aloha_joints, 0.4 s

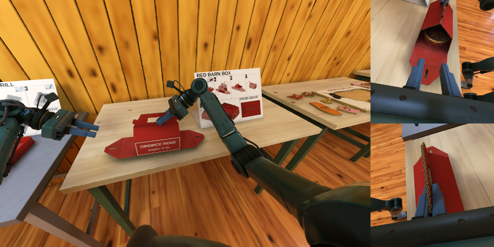R joints 54 12 -20 78 76 -96 131, 556 -41 962, 2 80 -60, 100 -4 -1, 4. L joints 56 29 -17 64 -86 102 -68, 566 208 957, 0 -85 -53, -100 0 0, 30. Torso joints 319. Base. Camera 114 -24 1263, 78 -22 -59, -27 -96 0
[0.971, 0.513, -0.292, 1.117, -1.502, 1.787, -1.192, 0.27, 0.938, 0.201, -0.341, 1.353, 1.328, -1.680, 2.280, 0.04, 0.319, 0.000, 0.000, 0.000]

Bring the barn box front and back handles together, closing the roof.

[0.970, 0.513, -0.292, 1.118, -1.502, 1.786, -1.192, 0.27, 0.936, 0.205, -0.318, 1.357, 1.349, -1.679, 2.278, 0.05, 0.319, 0.000, 0.000, 0.000]
